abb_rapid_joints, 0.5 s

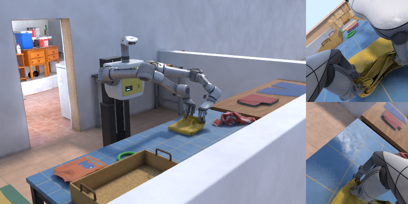R joints 102 17 -103 96 96 -32 6, 534 182 63, 0 -18 -98, 0 98 -18, 0, tips 17 40 134, 25 56 136, 2 54 136, -11 49 131. L joints 63 55 -63 85 121 -58 -61, 669 177 61, 0 -18 -98, 0 98 -18, 1, tips 17 -39 135, 26 -55 136, 10 -58 136, -11 -52 132. Torso joints 677. Base. Camera 1877 -1523 810, -68 68 -28, 71 70 -3
T_ROB_R: MoveAbsJ [101.7,17.4,-103.2,96.1,96.0,-32.0,6.1], vmax, fine, tool0;
T_ROB_R: g_MoveTo 0.0;
T_ROB_R: Set_thumb [16.8,40.1,134.2];
T_ROB_R: Set_index [24.9,56.2,135.8];
T_ROB_R: Set_middle [1.9,53.7,136.2];
T_ROB_R: Set_ring [-11.2,49.4,131.0];
T_ROB_L: MoveAbsJ [63.4,54.6,-62.8,85.4,120.9,-57.9,-61.4], vmax, fine, tool0;
T_ROB_L: g_MoveTo 1.4;
T_ROB_L: Set_thumb [16.5,-38.6,134.7];
T_ROB_L: Set_index [25.8,-54.7,135.9];
T_ROB_L: Set_middle [9.6,-57.7,136.2];
T_ROB_L: Set_ring [-11.3,-51.7,131.7];
Set_torso [677.4];
Set_base [0.0,0.0,0.0];

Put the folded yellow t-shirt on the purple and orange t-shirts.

T_ROB_R: MoveAbsJ [102.4,20.2,-101.4,98.6,96.2,-31.6,6.5], vmax, fine, tool0;
T_ROB_R: Set_thumb [21.6,78.0,114.6];
T_ROB_R: Set_index [20.0,34.4,125.0];
T_ROB_R: Set_middle [5.6,40.9,129.2];
T_ROB_R: Set_ring [-11.1,51.1,131.7];
T_ROB_L: MoveAbsJ [66.0,55.5,-63.4,87.3,119.6,-59.0,-57.6], vmax, fine, tool0;
T_ROB_L: g_MoveTo 0.0;
T_ROB_L: Set_thumb [21.2,-78.1,115.1];
T_ROB_L: Set_index [18.8,-30.8,123.6];
T_ROB_L: Set_middle [5.9,-43.9,129.1];
T_ROB_L: Set_ring [-11.3,-51.4,131.6];
Set_torso [676.6];
Set_base [0.0,0.1,0.0];
